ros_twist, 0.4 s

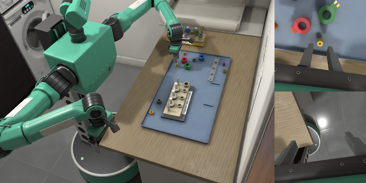R 440 -371 246, 0 0 -100, 0 -100 0, 110. L 408 388 63, 0 -1 -100, 13 -99 1, 31. Base. Camera 956 -795 1161, -42 56 -72, 86 49 -12

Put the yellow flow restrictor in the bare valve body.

right_twist: {linear: {x: 0.001, y: 0.000, z: 0.000}, angular: {x: 0.00, y: 0.00, z: 0.00}}
right_gripper: {position: 0.110}
left_twist: {linear: {x: 0.000, y: 0.004, z: -0.025}, angular: {x: 0.00, y: 0.00, z: 0.00}}
left_gripper: {position: 0.031}
cmd_vel: {linear: {x: 0.000, y: 0.000}, angular: {z: 0.000}}
